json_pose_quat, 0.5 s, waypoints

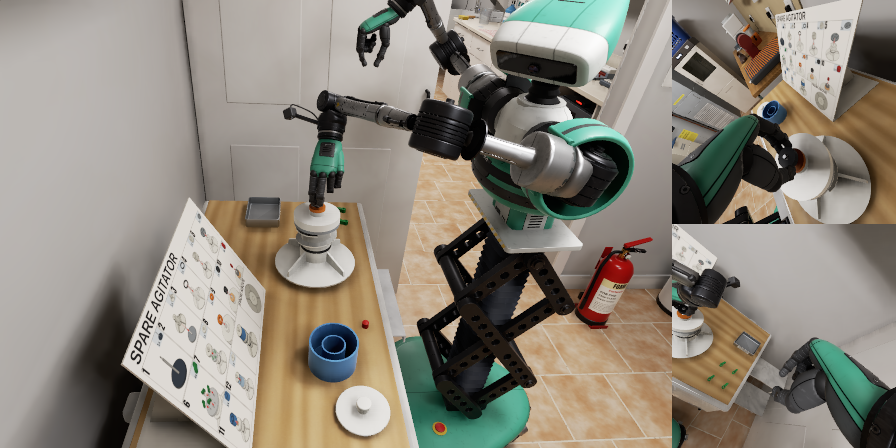R 363 -291 465, 0 0 -100, 100 0 0, 7, tips 15 31 124, 15 62 125, 6 44 75, -10 40 66, -21 39 59. L 509 21 220, 2 1 -100, -16 -99 -1, 22, tips 14 -27 124, 23 -65 126, 6 -64 124, -10 -42 56, -22 -42 51. Base. Camera 570 923 751, -10 -83 -56, -99 8 6
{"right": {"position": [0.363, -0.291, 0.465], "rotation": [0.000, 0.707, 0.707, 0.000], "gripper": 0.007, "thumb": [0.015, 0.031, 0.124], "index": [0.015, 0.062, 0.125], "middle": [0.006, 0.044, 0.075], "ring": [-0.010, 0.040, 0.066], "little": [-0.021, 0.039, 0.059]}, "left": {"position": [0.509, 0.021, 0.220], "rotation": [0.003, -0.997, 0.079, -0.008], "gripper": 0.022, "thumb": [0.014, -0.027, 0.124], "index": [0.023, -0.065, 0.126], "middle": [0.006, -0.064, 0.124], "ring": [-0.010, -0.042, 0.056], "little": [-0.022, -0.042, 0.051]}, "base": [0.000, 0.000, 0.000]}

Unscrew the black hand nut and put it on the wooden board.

{"right": {"position": [0.364, -0.291, 0.464], "gripper": 0.008, "index": [0.015, 0.063, 0.125], "middle": [0.006, 0.043, 0.075]}, "left": {"position": [0.508, 0.021, 0.224], "rotation": [0.005, -0.996, -0.087, -0.001], "gripper": 0.007, "thumb": [0.020, -0.053, 0.115], "index": [0.021, -0.050, 0.121], "middle": [0.006, -0.055, 0.121], "ring": [-0.011, -0.043, 0.056]}}
